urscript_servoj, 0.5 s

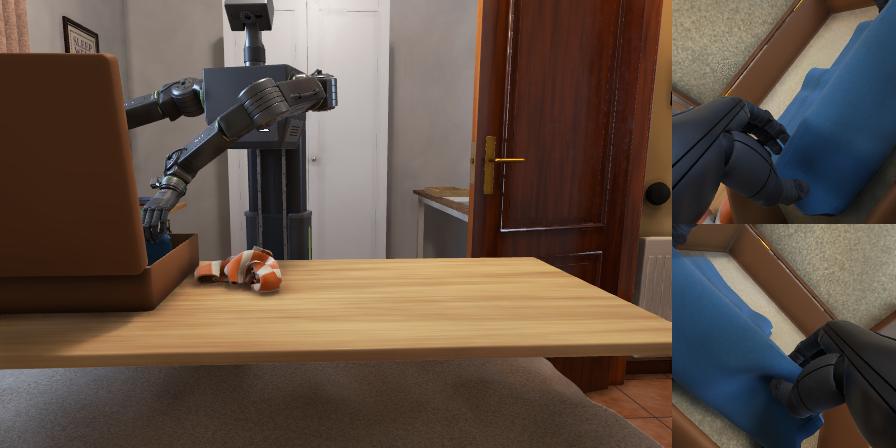R joints 45 71 -78 108 37 -22 37, 489 -274 887, 16 8 -98, 88 44 18, 2, tips 15 39 101, 14 55 105, 3 52 105, -11 49 103, -24 49 92. L joints 81 -4 -120 97 36 -81 121, 438 -99 890, 9 0 -100, -100 -2 -9, 35, tips 12 -16 105, 18 -64 105, 3 -64 105, -10 -64 103, -23 -66 92. Torso joints 795. Base. Camera 1378 597 1090, -96 -25 -15, -25 97 0
servoj([0.7868, 1.2372, -1.3614, 1.8849, 0.6382, -0.3863, 0.6459]) # right
rq_move(249) # right
set_thumb([0.015, 0.039, 0.101]) # right
set_index([0.014, 0.055, 0.105]) # right
set_middle([0.003, 0.052, 0.105]) # right
set_ring([-0.011, 0.049, 0.103]) # right
set_little([-0.024, 0.049, 0.092]) # right
servoj([1.4191, -0.0690, -2.1001, 1.6922, 0.6248, -1.4072, 2.1195]) # left
rq_move(144) # left
set_thumb([0.012, -0.016, 0.105]) # left
set_index([0.018, -0.064, 0.105]) # left
set_middle([0.003, -0.064, 0.105]) # left
set_ring([-0.010, -0.064, 0.103]) # left
set_little([-0.023, -0.066, 0.092]) # left
set_torso([0.795])
set_base([0.000, 0.000, 0.0000])

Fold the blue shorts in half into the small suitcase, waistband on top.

servoj([0.7852, 1.2374, -1.3598, 1.8851, 0.6356, -0.3866, 0.6491]) # right
rq_move(255) # right
set_thumb([0.018, 0.064, 0.084]) # right
set_index([0.017, 0.032, 0.096]) # right
set_middle([0.004, 0.042, 0.101]) # right
set_ring([-0.011, 0.047, 0.102]) # right
set_little([-0.023, 0.050, 0.092]) # right
servoj([1.4884, -0.0186, -2.0074, 1.7292, 0.7524, -1.3956, 2.0183]) # left
rq_move(103) # left
set_thumb([0.013, -0.009, 0.105]) # left
set_index([0.018, -0.070, 0.105]) # left
set_middle([0.003, -0.070, 0.105]) # left
set_ring([-0.010, -0.070, 0.103]) # left
set_little([-0.023, -0.072, 0.092]) # left
set_base([0.000, 0.000, 0.0001])
